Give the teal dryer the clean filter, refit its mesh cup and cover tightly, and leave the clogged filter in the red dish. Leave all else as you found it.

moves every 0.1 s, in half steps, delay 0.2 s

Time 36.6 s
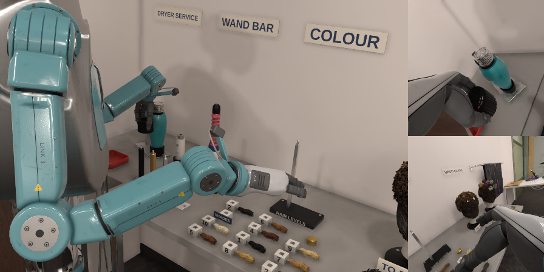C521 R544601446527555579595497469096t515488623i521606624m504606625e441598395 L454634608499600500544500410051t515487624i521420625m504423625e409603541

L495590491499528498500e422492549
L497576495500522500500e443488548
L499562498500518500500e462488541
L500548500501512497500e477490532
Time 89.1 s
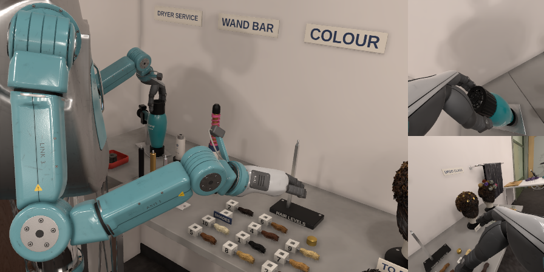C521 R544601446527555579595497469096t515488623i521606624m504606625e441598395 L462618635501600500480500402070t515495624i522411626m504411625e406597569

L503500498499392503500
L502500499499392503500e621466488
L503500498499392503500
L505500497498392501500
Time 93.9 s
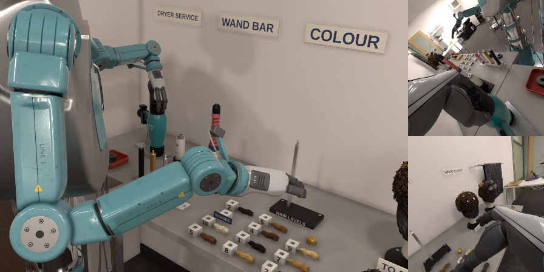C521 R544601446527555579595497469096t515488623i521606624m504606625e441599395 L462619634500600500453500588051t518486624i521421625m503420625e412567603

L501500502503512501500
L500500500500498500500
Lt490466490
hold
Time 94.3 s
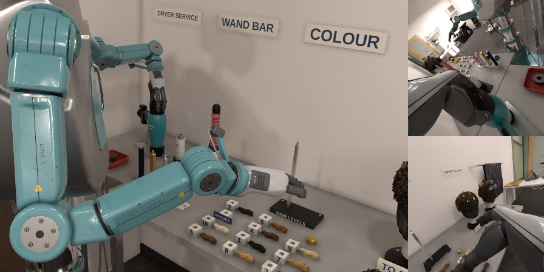C521 R544601446527555579595497469096t515488623i521606624m504606625e441599395 L462619634500600500458500591050t520486624i521421625m504421625e413566603

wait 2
Lt496477496i500515498m501509498
L501498502t498495500i500504500m500502500
Lt500501500i500499500m500499500
L500496500t499501500i500499500m500499500
L500488500t499501500i500499500m500498500
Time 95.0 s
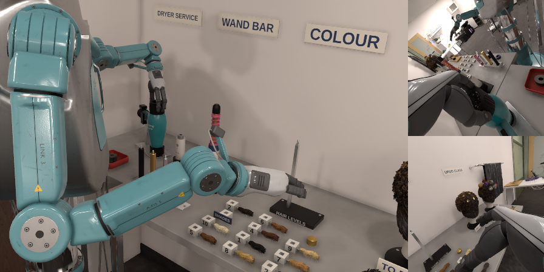C521 R544601446527555579595497469096t515488623i521606624m504606625e441599395 L462619634500600499455501589053t520487625i521420626m504420625e413566603

L500478500t499502500i500498500m500498500
L498460501t498508500i500494500m500494500e485484509
L497444499503496498500t497511500i500488500m500489500e461476516
L490436492508486490500t497511500i500488500m500488500e423480516
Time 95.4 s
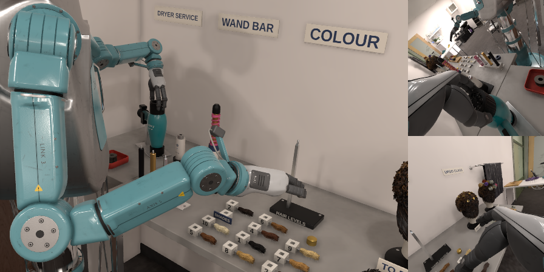C521 R544601446527555579595497469096t515488623i521606624m504606625e441599395 L462615634500600499456501590058t519489625i521417626m504417625e411565604

L484436477512480486500i500494500m501494500e399496502
L474442460513476483500t499502500e395520481
L463454450515474482500e396534462
L455470445515474482500e402546445
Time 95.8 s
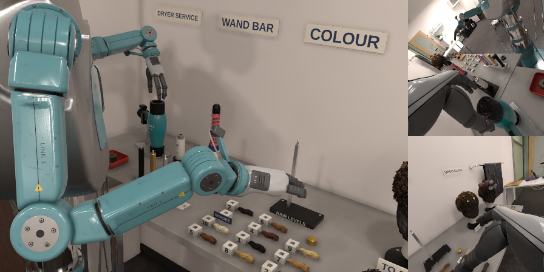C521 R544601447527555579595497470096t515488623i521606624m504606625e441599395 L460602631507599507447497584081t516501625i521405626m504406626e393564604

L452484440515476482500t499500500
L457494444512478486500
L463498454512480488500
L477502469509486492500
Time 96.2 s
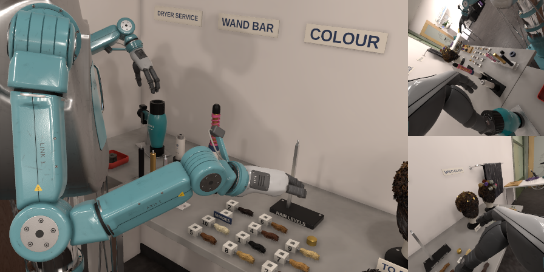C521 R544601446527555579595497469096t515488623i521606624m504606625e441598395 L452596620517596521431496573081t515501625i521405626m504406626e375574590

L484502481504492495500
L493502492
hold
hold
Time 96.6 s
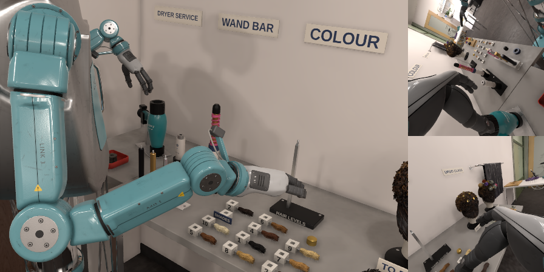C521 R544601446527555579595497469096t515488623i521606624m504606625e441598395 L447596614520594528425496566081t515501625i521405626m504406626e370579583

hold
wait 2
L502502499
hold
L502500499
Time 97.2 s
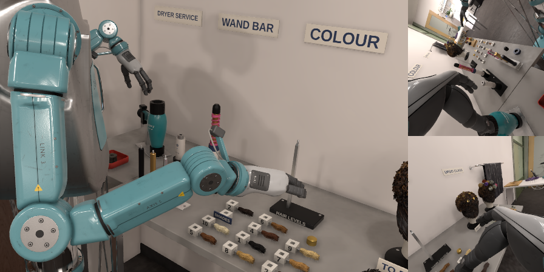C521 R544601446527555579595497469096t515488623i521606624m504606625e441598395 L447596614520594528425497566081t515501625i521405626m504406626e370579583

hold
hold
hold
hold
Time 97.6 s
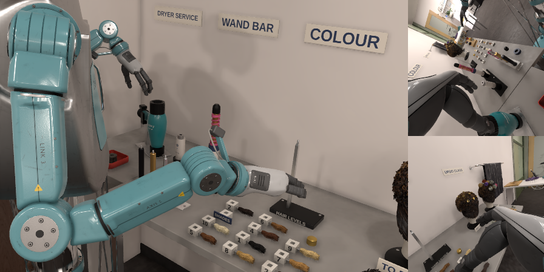C521 R544601446527555579595497469096t515488623i521606624m504606625e441598395 L448596614520594528425497566081t515501625i521405626m504406626e370579583

hold
hold
hold
hold
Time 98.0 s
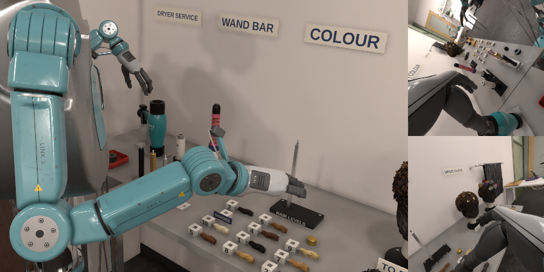C521 R544601446527555579595497469096t515488623i521606624m504606625e441598395 L448596614520594528425497566081t515501625i521405626m504406626e370579583

done
